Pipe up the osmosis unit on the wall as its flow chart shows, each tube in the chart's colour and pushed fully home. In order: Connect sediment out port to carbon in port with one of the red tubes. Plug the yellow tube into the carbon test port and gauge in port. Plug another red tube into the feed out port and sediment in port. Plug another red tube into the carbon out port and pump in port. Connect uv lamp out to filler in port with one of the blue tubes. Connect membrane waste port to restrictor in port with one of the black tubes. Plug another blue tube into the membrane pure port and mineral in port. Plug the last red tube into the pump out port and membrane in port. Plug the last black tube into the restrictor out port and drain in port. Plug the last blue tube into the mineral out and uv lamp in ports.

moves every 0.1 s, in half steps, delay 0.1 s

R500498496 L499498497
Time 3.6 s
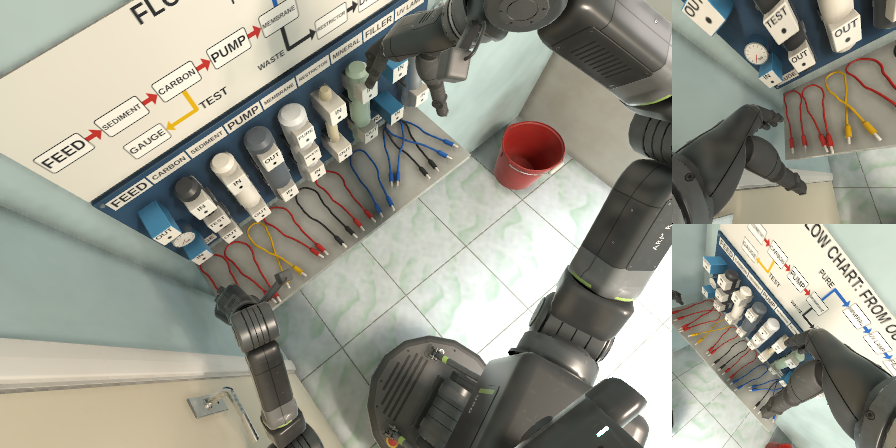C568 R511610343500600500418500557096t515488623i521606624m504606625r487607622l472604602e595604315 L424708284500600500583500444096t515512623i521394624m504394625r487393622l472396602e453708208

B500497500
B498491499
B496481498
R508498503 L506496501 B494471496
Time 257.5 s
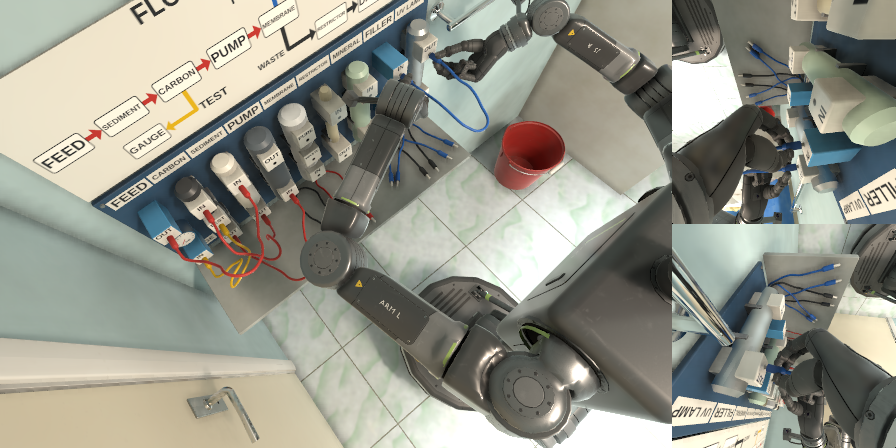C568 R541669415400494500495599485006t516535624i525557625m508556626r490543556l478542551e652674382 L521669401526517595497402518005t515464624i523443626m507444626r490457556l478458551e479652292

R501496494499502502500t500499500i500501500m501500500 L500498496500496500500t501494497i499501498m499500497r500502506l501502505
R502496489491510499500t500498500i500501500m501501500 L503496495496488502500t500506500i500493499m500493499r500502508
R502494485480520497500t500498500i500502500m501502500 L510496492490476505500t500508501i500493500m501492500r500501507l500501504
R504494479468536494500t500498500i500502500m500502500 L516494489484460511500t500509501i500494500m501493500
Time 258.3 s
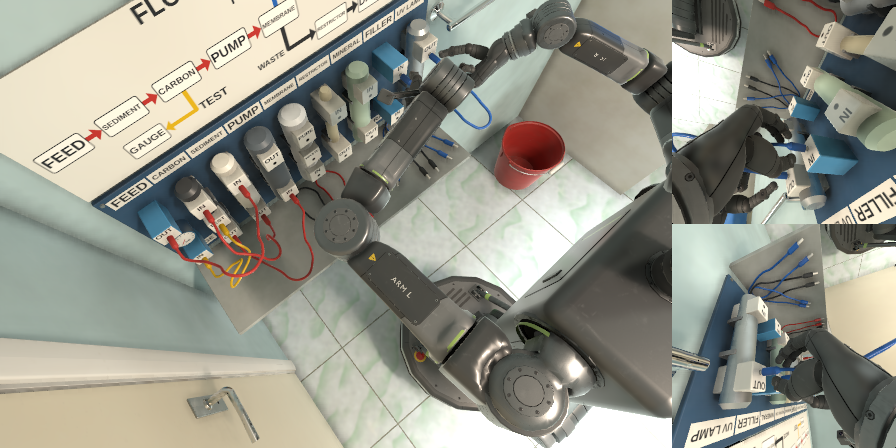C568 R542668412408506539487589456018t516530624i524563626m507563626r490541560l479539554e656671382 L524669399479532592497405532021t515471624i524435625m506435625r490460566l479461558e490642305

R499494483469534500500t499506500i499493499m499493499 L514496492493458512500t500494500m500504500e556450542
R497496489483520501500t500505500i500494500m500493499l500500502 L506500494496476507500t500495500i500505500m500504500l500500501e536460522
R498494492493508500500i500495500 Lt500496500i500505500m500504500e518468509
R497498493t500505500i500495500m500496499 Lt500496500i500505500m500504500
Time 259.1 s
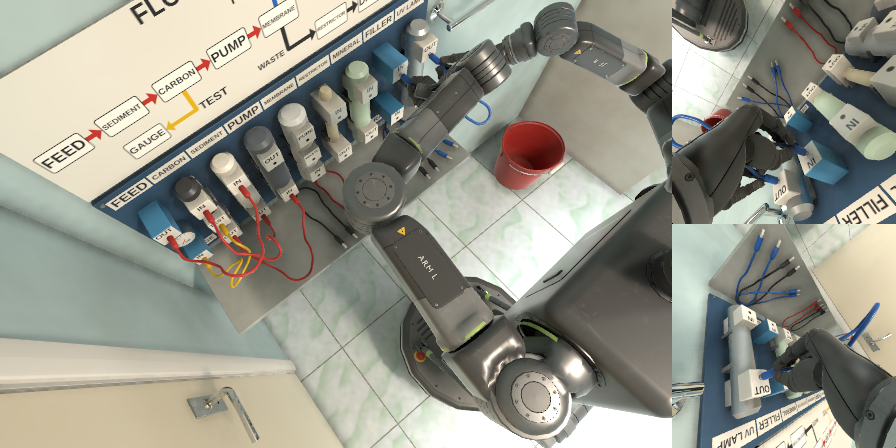C568 R543668411416513552479582446000t515539625i524550626m507558627r490540566l479539560e654671383 L525668398460534585496406535002t515462624i524447626m507444626r490460566l479461560e497631310

R494498506m499492497 L491498504i499506499m500506499
R495498508r500501498l500500498 L488496504i499502499m500507499
R494500510 L487496506t501491497i498506498m499506497
L487496506r500500498l500500499
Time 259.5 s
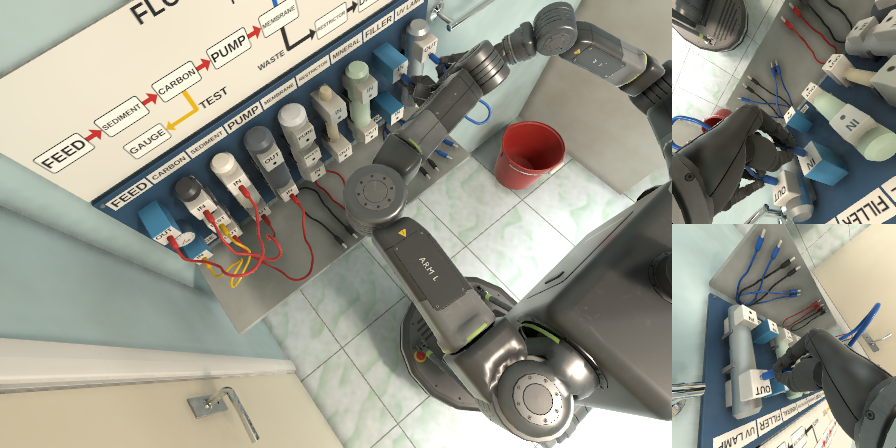C568 R543668412416513552479582446000t515540625i523549625m507557626r490541564l479539558e653672383 L525668398460534585496407535000t514464625i524450626m507448626r490460566l479461560e497632309

Ll500500498
Lr500500498
R493500507
hold
R494500510 L488500504r500500499
R494500513 L485500505
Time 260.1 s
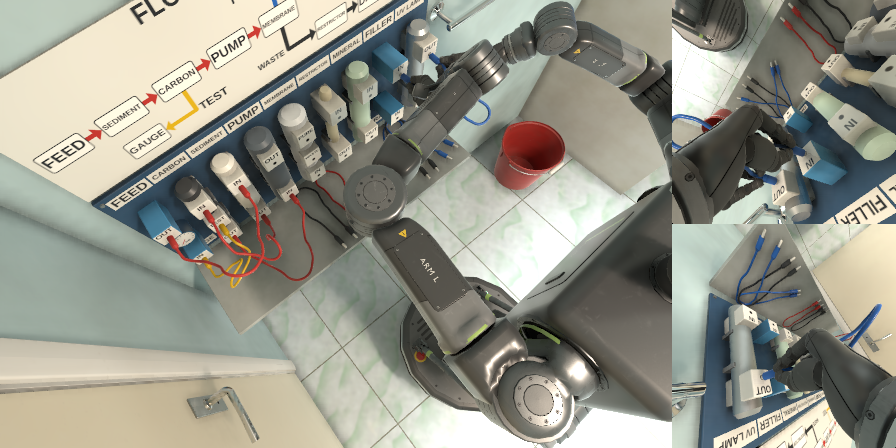C568 R543668412415513552479582446000t514540625i523548625m506557626r490541564l479539558e653672383 L524668399460534585496406535000t513463624i524451625m506448626r490460564l479461558e497632309

R494500517 L481500507
R490502524 L475500513
R485502531 L468500520
R478502536 L466502528
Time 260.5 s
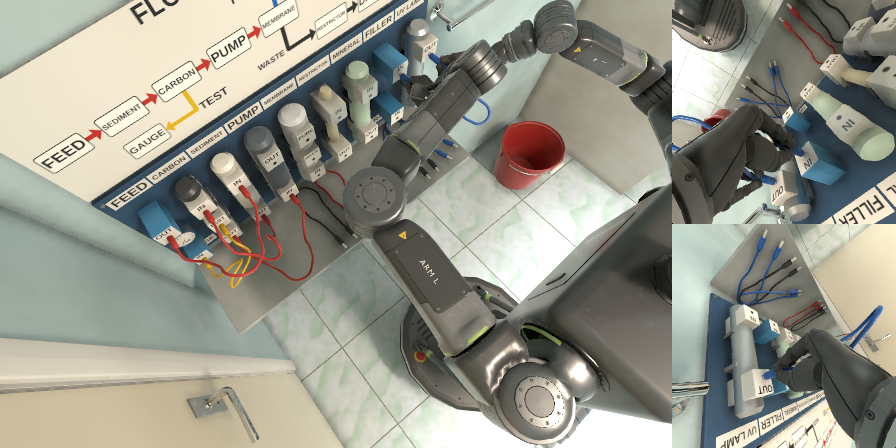C568 R543668413415513552479582446000t513542624i523549625m506557626r490541564l479539558e653672383 L523668399460534585496406535000t513462624i524452625m506448625r490460564l479461558e496632309

R474502538 L463502533
R473502540 L463504536
R474504538 L462504535
R475504536
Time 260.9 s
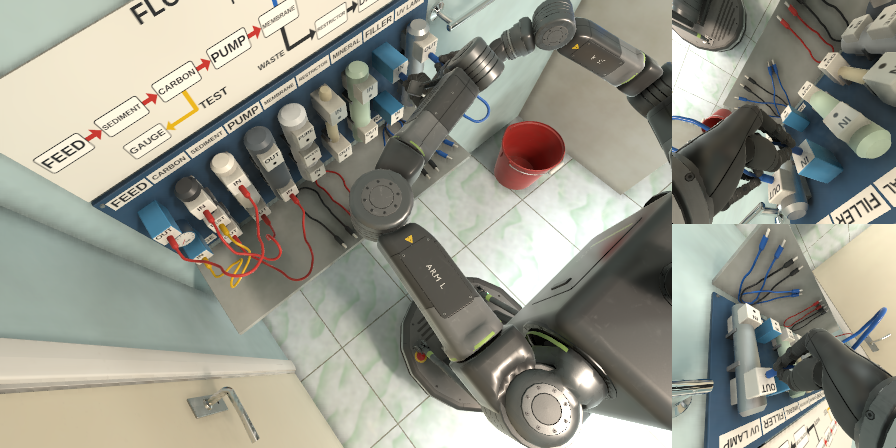C568 R542668415415513551479582446000t513545623i524551626m506559627r490541564l479539558e650672384 L522668400461534585496407535000t512460623i524451625m506446626r490460564l479461558e497632310

hold
hold
R484502518 L477502518t503495499l500500499
R490500508r500500499 L486500510
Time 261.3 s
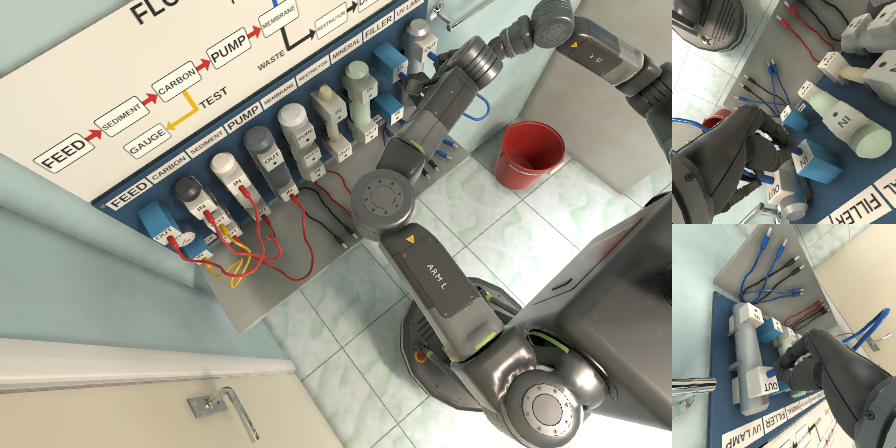C568 R542668415415513551480582446000t513545623i524551626m506560627r490541564l479539558e649672384 L522668400461534585496407536000t512460623i524451625m506446626r490460564l479461558e498633310

R496498500 L494500501r500500499
R503498492i499496498 L500498496
R503496492t502499500i500501499m500495497 L501498494t503499500i500499500m500502498
Rt502490501i501510501m500502498r500499502l500500501 Lt503507501i500490501m500494499r500500501l500500502
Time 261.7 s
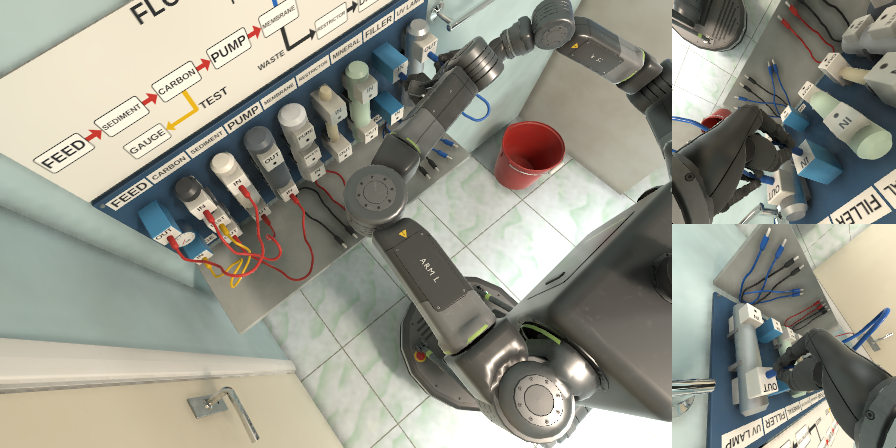C568 R542668415415513552479582446000t513544624i524551625m506559627r490541563l479539557e652671384 L522668400460534585496407535000t512460623i524452625m506446626r490460564l479461557e497632309

Rt502484501i501516501m500507498r500500502l500500502 Lt503512501i501482502m500488499r500500502
Rt501485501i501515500m500508499r500500502 Lt502512501i500482500m500488499r500500502
R500498496t500491500i499511499m500507499r500500502l501500502 Li499486499m500491500r500500502l500500502
Ri499503499m500503500 Lt500502500i499496499m500497500
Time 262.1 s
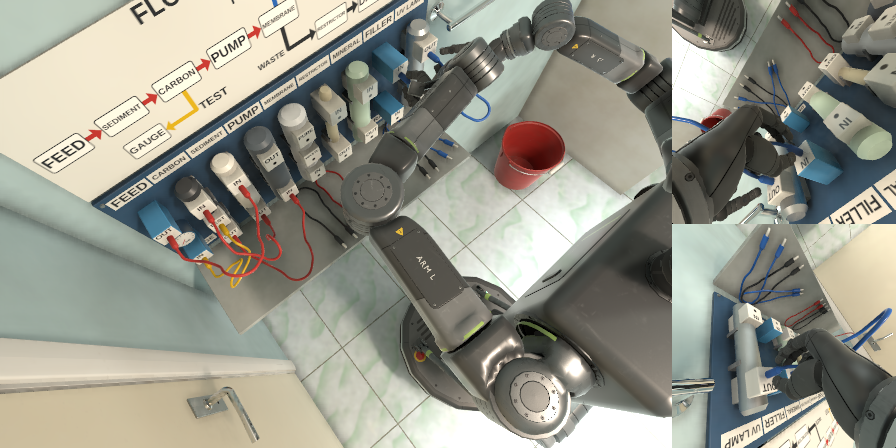C568 R542668415416513552479582446022t515529625i525566626m506566625r490541566l478539559e653671383 L522668400460534585496407535021t515472624i524435626m506435625r490459566l479461559e497631309

Ri499500500m500500499r500499501 Lr500501501
Rm500499500 Lm500501500l501500501
Ri500499500 Li500501500
Lr499500499
R502496497 L500496496
R507498493 L503496488
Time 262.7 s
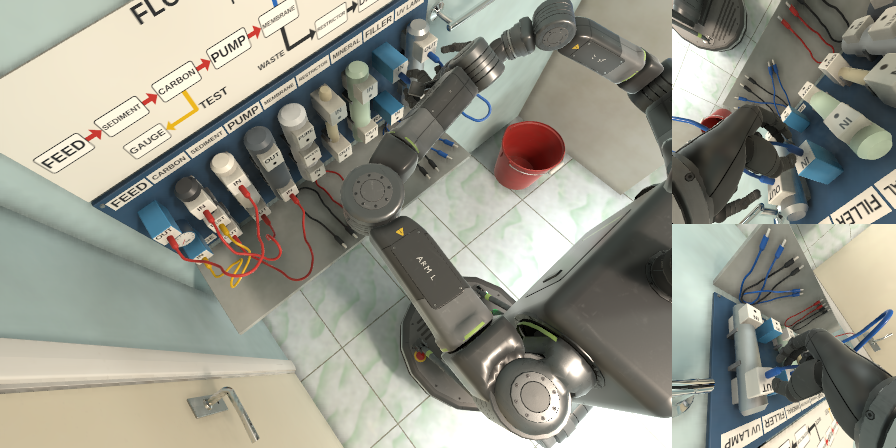C568 R543668415416513552479582446025t515527624i524567625m506567625r490540567l479539560e653671383 L523668400460534585496407535024t515473624i524434625m506434625r490460567l479461560e497631309

R527502476r500500499 L511494464r500500499
R552504455 L522492434l500500499
R582504429l500500499 L539488397
R600504412498502499500t500502500i500498500m500498500 L552486375501498498500t500499500i500502500m500501500
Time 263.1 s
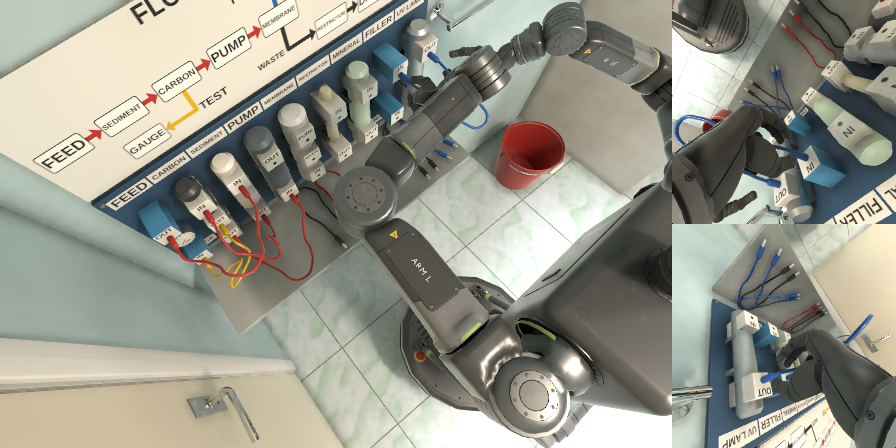C568 R551669408416513552479582446025t515527624i524567625m506567625r490540566l479539560e665668379 L526667390460534585496406535024t515473624i524434625m506434625r490460566l479461560e492630306

R591504415490502496500t500503500i500499500 L550488383501494494500t500496499m500502499
R571504431483504494500t500501500i500499500 L542492406501488487500t500499500m500501500
R554504447478506491500t500503500i500499500m500499500 L533496424502486482500t500497500i500501500m500501500
R547516447467512484500t500499500 L529506424503480473500t500501500m500499500
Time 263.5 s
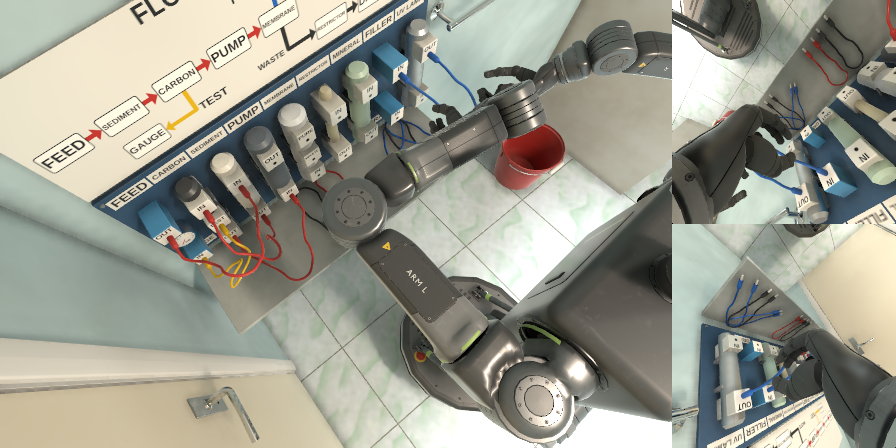C568 R567670394418520553480577440021t515529624i524565625m506565625r490540566l479539559e684648370 L535665370458535584488406533020t515470624i524436625m506435625r490460566l479461559e489630303

R543538439448520477500 L526526410505470458500t500501500i500499500m500500501e475514480
R531562439434532470500t500499500e490522508 L513548404503458446500i500499500e460528463
R512582446429540467500 L493566413501450437500e447558448
R492592457430544465500e436652538 L476582429498448435500e440606434
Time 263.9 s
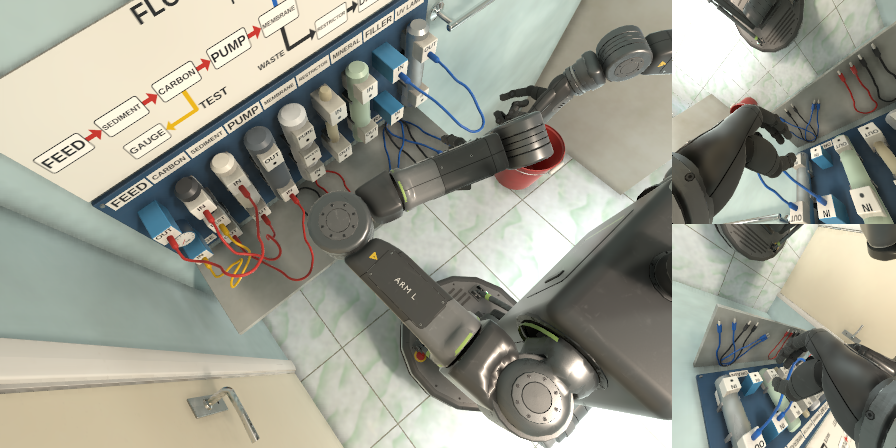C568 R574679384431549553479557421021t515529624i524564625m506564625r490540566l479539559e686638369 L538671355452545576458413525021t515471624i524435625m506435626r490460566l479461559e484633300

R478604463423554464500 L454598441492442429500m500500499e432632401
R468618461416564461500 L434624443486434420500e433640366
R455614458416572464500 L421630441478428418500
R447612457420576469500 L416634438471428418500
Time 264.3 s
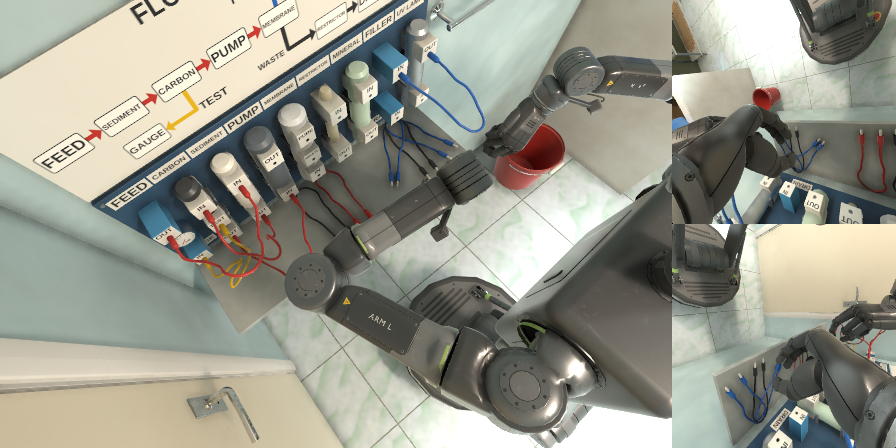C568 R570704376468589533452516413021t515529624i524564625m506564625r490540566l479539559e669671375 L528696341457576549413451500021t515471624i524435625m506435625r490460566l479461559e469661274

R432604474431570471500 L419628437465432424500
R417594497442560476500 L426618442462438432500
R399578526461542480500 L435600450464448444500
R389564549476528485500 L444584458466458453500
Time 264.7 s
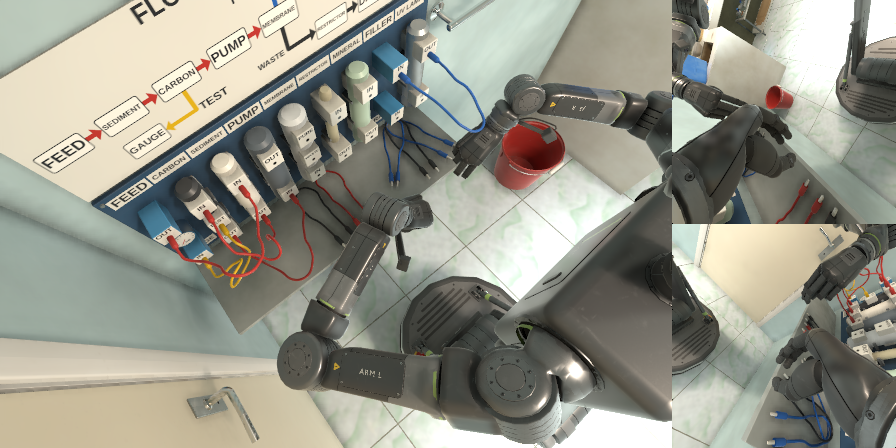C568 R559722372491599505424497435021t515529624i524564625m506564625r490540566l479539559e657683375 L516717330481597518405487471021t515471624i524435625m506435625r490460566l479461559e467672252

R390548563490512489500 L460558470475472468500
R397534567500504493500 L475536480484484480500
R418522560505500496500 L489514491494492491500
R440512547506498499500
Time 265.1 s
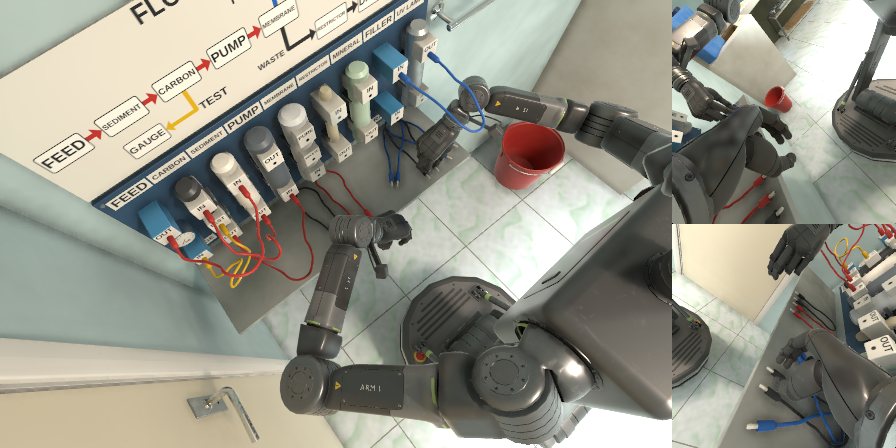C568 R539731383499600498419498442021t515529624i524564625m506564625r490540566l479539559e632690377 L509728324499600501410500456021t515471624i524435625m506435625r490460566l479461559e468676242

R468506529
L504498498
R498498503
hold
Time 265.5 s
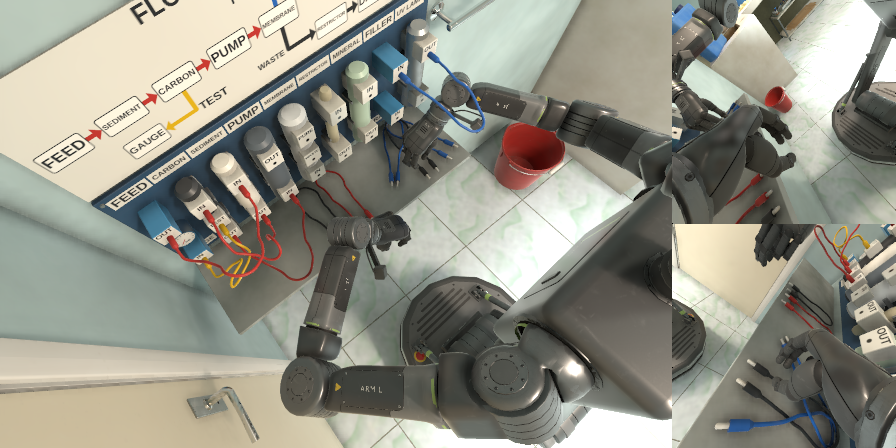C568 R532733388500600500419499441021t515529624i524564625m506564625r490540566l479539559e622689378 L509729324500600501411500455021t515471624i524435625m506435625r490460566l479461559e468676241

hold
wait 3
R504500500 L502498501
L503498502
hold
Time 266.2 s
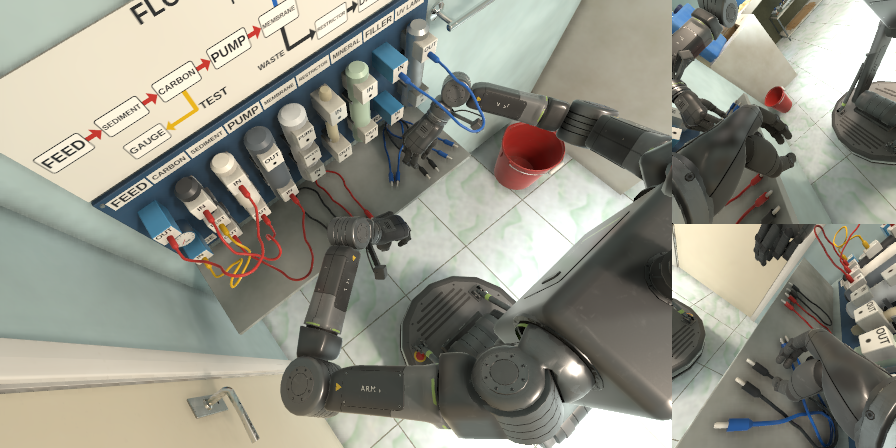C568 R532733388499600500419499441021t515529624i524564625m506564625r490540566l479539559e622689378 L509729324500600501411500455021t515471624i524435625m506435625r490460566l479461559e468676241

hold
hold
R506498494
R509498489501502498500
R512506484
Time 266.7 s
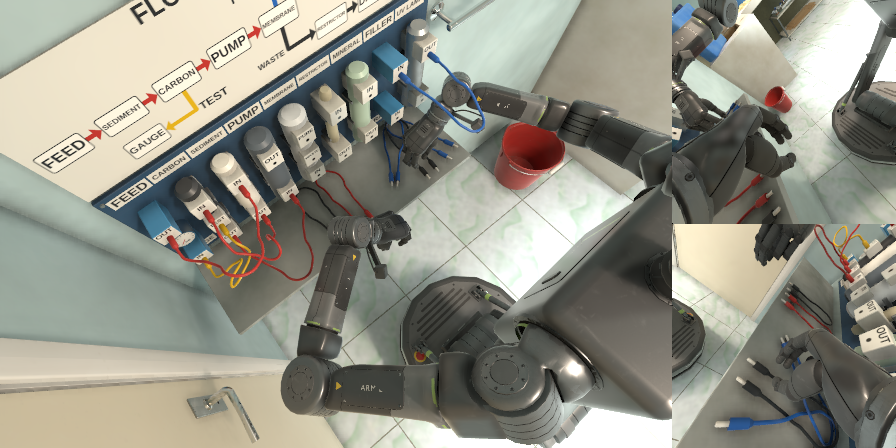C568 R533733388499600500419500441021t515529624i524564625m506564625r490540566l479539559e623689377 L509729324500600501411500455021t515471624i524435625m506435625r490460566l479461559e468676241

R512516481
R510526485
R506528490
R503522495
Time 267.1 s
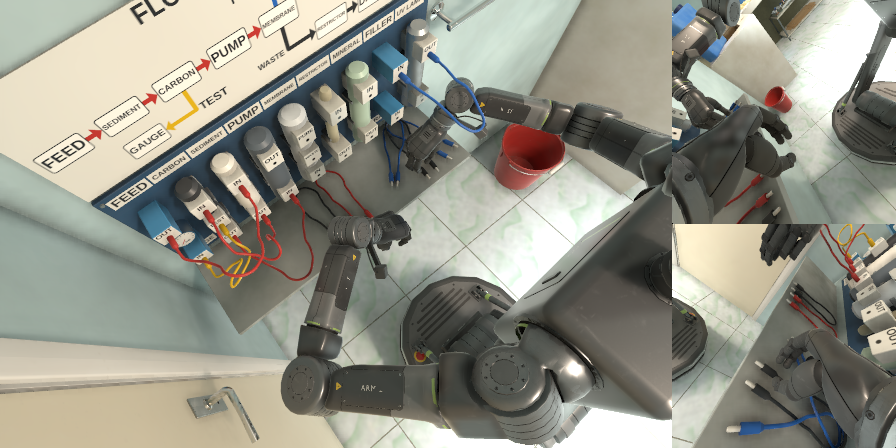C568 R535736385500600500419500442021t515529624i524564625m506564625r490540566l479539559e625690376 L509729324500600501411500455021t515471624i524435625m506435625r490460566l479461559e468676241

R497514493
R482504487 L501498498
R467500477
R455498467
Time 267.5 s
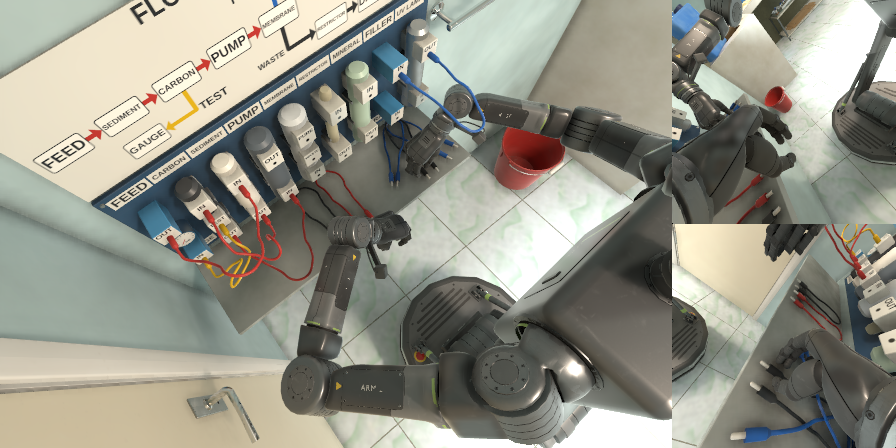C568 R534739384500600500419500442021t515529624i524564625m506564625r490540566l479539559e624692375 L509729324500600501411500455021t515471624i524435625m506435625r490460566l479461559e468676241

R454498464
R463494472
R479488485
R502478501500496500500
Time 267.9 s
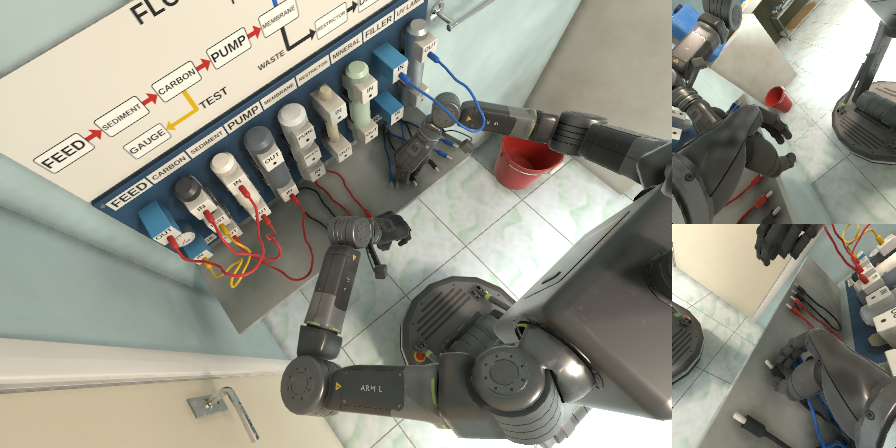C568 R525739378500600500419500441021t515529624i524564625m506564625r490540566l479539559e617693374 L509729324500600501411500455021t515471624i524435625m506435625r490460566l479461559e468676241

R523468517500492500500
R557466545500480500500
R588474571500470500500
R605484589500462500500
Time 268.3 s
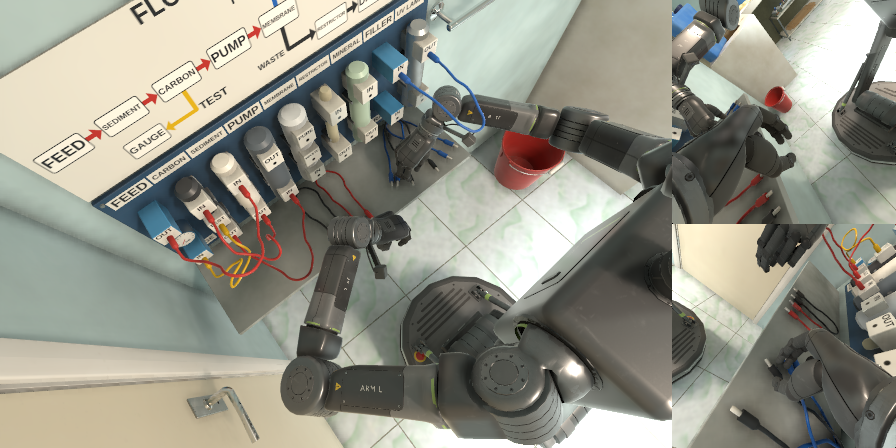C568 R531734383500600501424501435021t515529624i524564625m506564625r490540566l479539559e621688378 L509729324500600501411500455021t515471624i524435625m506435625r490460566l479461559e468676241

R604492586500460500500
R577496565500470500500
R550498541500480500500
R523498517
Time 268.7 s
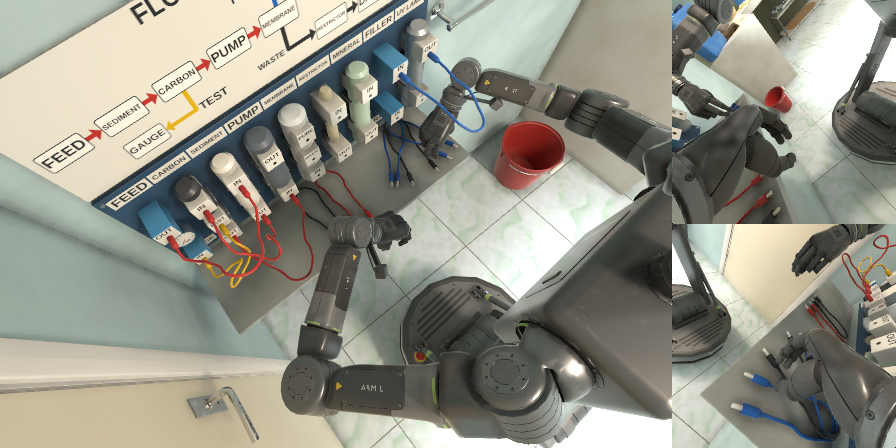C568 R548733398500600501440500420021t515529624i524564625m506564625r490540566l479539559e626683381 L509729324500600501411500455021t515471624i524435625m506435625r490460566l479461559e468676241

hold
hold
hold
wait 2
R499498497
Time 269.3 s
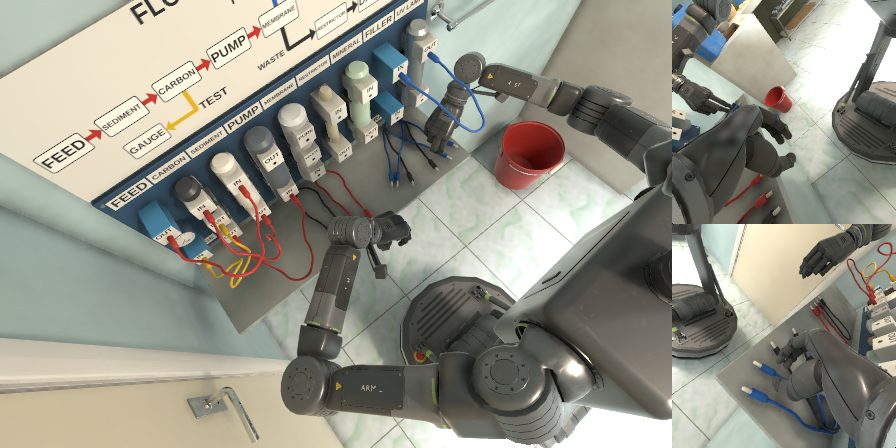C568 R550733399500600501442501418021t515529624i524564625m506564625r490540566l479539559e626683382 L509729324500600501411500455021t515471624i524435625m506435625r490460566l479461559e468676241

hold
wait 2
R503502495
R504508493498498499500
R506520490
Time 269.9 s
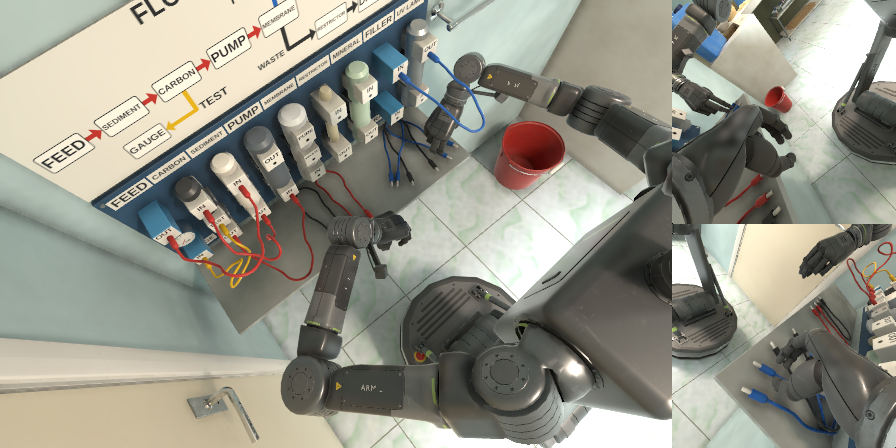C568 R550733399500600501442501418021t515529624i524564625m506564625r490540566l479539559e626683381 L509729324500600501411500455021t515471624i524435625m506435625r490460566l479461559e468676241

R506528490
R505532492
R502526497
R501514498
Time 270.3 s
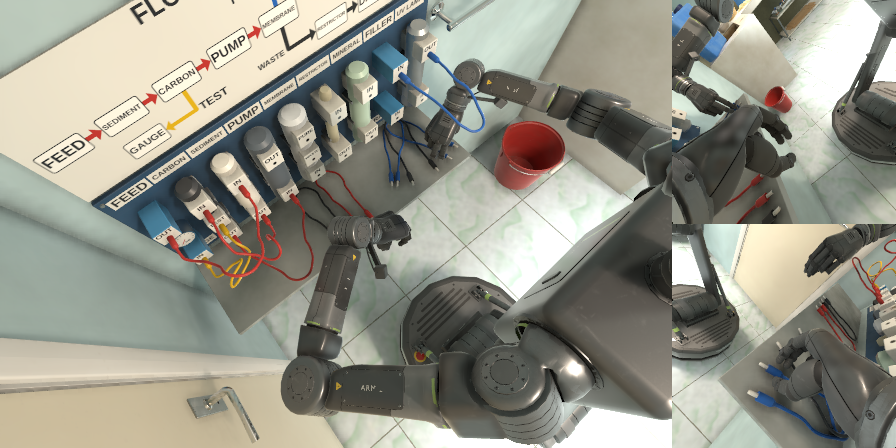C568 R551738397501600500443500418021t515529624i524564625m506564625r490540566l479539559e626685380 L509729324500600501411500455021t515471624i524435625m506435625r490460566l479461559e468676241

hold
hold
Rt500502500i500498500m500498500
Rt500505500i500496500m500495500
Ri500496500
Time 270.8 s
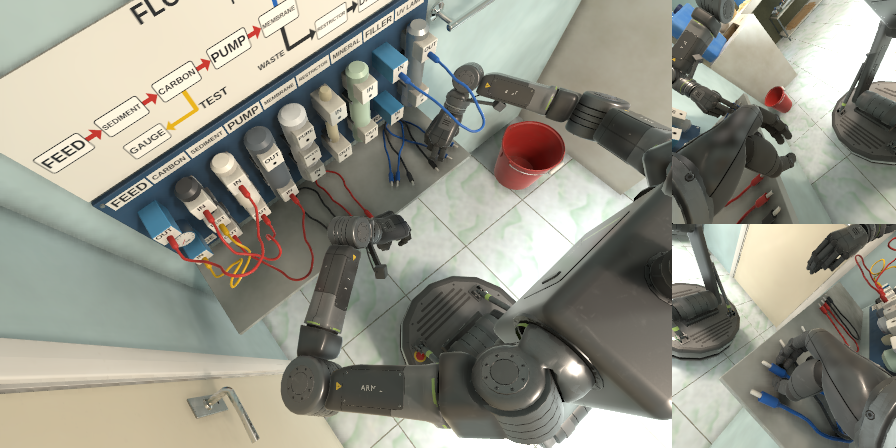C568 R551740397501600500443500418020t515529624i524564625m506564625r490540566l479539559e626686380 L509729324500600501411500455021t515471624i524435625m506435625r490460566l479461559e468676241

Rt500504500i500495500m500495500
Rt500504500i500495500m500495500
Rt500499500i500495500m500499500
Rt500504499i500499499m500499499
